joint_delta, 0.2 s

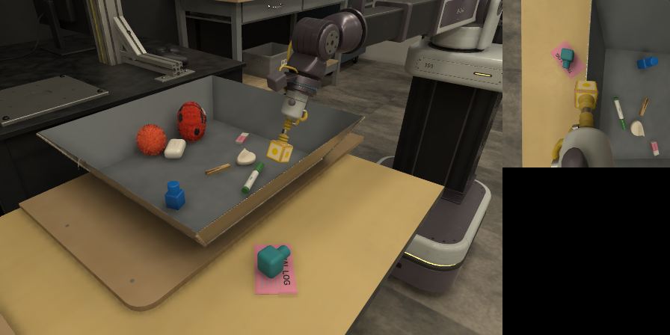R joints 6 91 132 145 0 -67 157, 881 -82 201, 40 -4 -91, 27 -95 16, 0. Torso joints 480. Camera 1387 268 519, -65 -55 -52, -64 77 -1

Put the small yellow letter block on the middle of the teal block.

R479500540540503404522500
